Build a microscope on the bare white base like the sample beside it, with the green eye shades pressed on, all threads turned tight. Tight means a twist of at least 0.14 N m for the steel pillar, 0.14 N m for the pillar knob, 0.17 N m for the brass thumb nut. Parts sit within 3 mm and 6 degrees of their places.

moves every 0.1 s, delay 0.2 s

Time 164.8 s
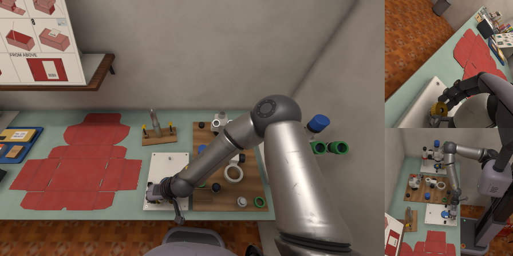C554 R466660283500600500401500516016t513524605i520553605m505553605r492534554e542568303

R499500500500570500500t503516495m500494498r500500498
R500500501500571500500t506513497i499495499m500494498r500500498e470554492
R500500501500571500500t510514496i499495498m500492497r500500498e453534493
R500499500501568500500t511515496i499493498r500500498e445518493
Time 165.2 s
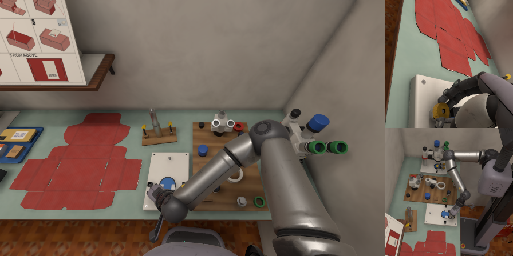C554 R466661283500600499441501581014t506526604i520552605m505554605r492534552e540588302

R498499498501559499500t512515496m499495498r500500498e449508493
R497498499501549499500t513514496i498491497r500500498e460507492
R497498499501541500500
R497499500501536500500
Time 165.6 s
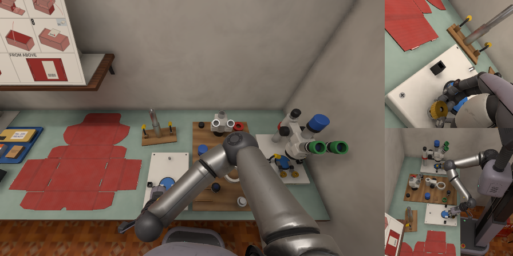C554 R467661283500600499508501600012t506528603i521553605m505551604r492534549e524593300

R496499500501525500500t514513496i498490497m500499500r500501499
hold
Rt508513496i498491498m500497499
hold
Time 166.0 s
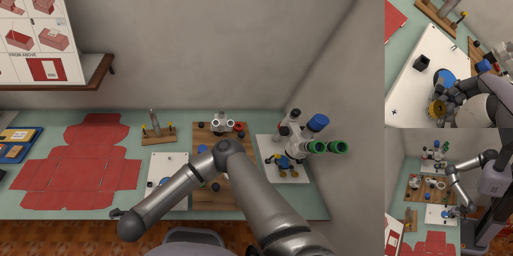C554 R467660283501600500540499592009t506530603i521553605m505549603r492535548e519597297

Rt508513496r500501499
hold
R495499501500512501500
R495499501499532501500e488510492
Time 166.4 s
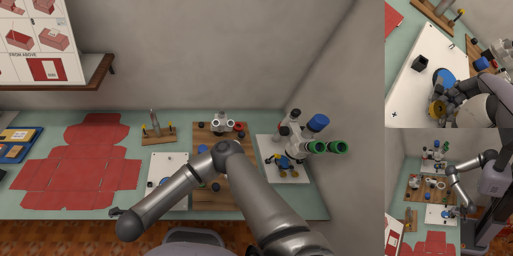C554 R467660283501600500541499591006t504531602i520553606m504548603r492536547e519597297

R495499501500540501500e484506492
R495499501500530500500t510512497i499490497m500497499e487501495
hold
hold
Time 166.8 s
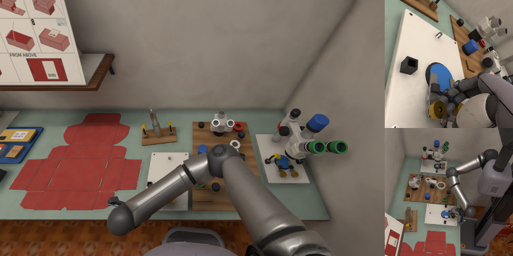C554 R467661283501600500570499572003t502534601i520552605m504548603r492536547e516600295

hold
hold
R495499501500477501500t511505499i498493498m500497499r500500501
R495499501500454501500t511496502i498499499m501502500r500499504e508472513
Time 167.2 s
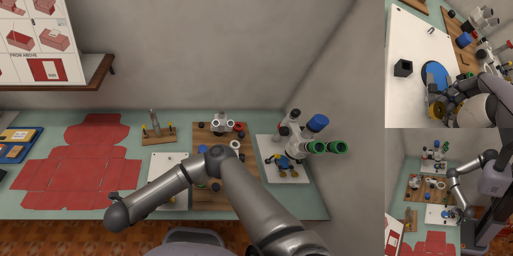C554 R466660283501600500573499569001t502536601i521552606m504548604r492536547e515600295

R496498501500437501500t509487503i499505499m501508501r500500506e514460517
R496499501500431500500t509484503i500506499m501510501r500498507e517456516
R496500501500429500500t511484503i500505499m500510501e523453515
R497502500500429499500t510488502m500505500r500499503e526454512
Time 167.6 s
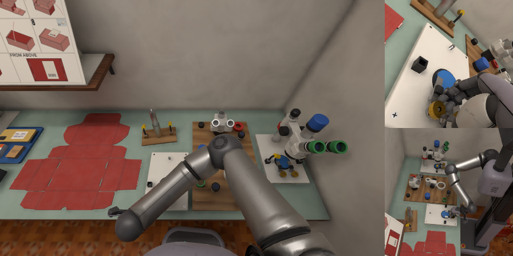C554 R466660283499600500522500598016t506527603i520556605m505555605r492535552e518589300

R500501499500430500500t505495501i499501500m500501500
R501501498500434500500t500501500
R502500498500452500500t498503500
hold
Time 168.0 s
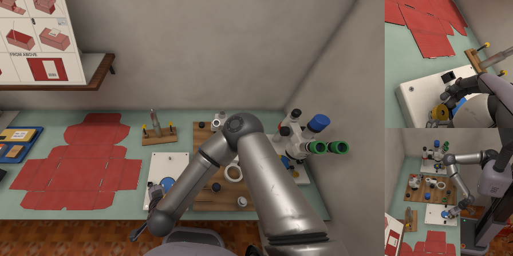C554 R465660283500600500444500583030t515517605i520559605m505559605r492534555e528574303

hold
hold
hold
hold
